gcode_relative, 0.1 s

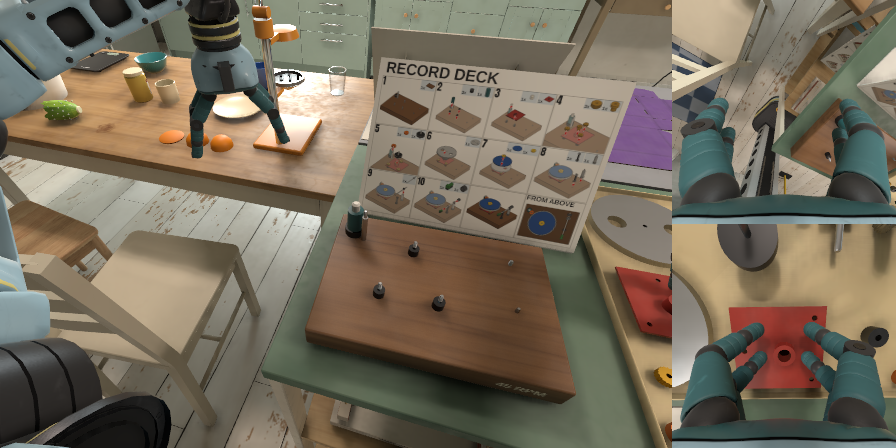R 610 -334 53, 5 -25 -97, -98 -21 0, 40, tips 19 -28 131, 19 28 131, -19 28 131, -19 -28 131. L 468 379 215, -1 1 -100, 71 -70 -1, 112, tips 19 66 131, 19 -66 131, -19 -66 131, -19 66 131. Base. Camera 126 37 491, 62 31 -72, 45 -89 0

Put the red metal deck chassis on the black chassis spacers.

T1 G91 G1 X-0.5 Y-0.7 Z-1.7 A0.0 B0.0 C0.0 S39.7
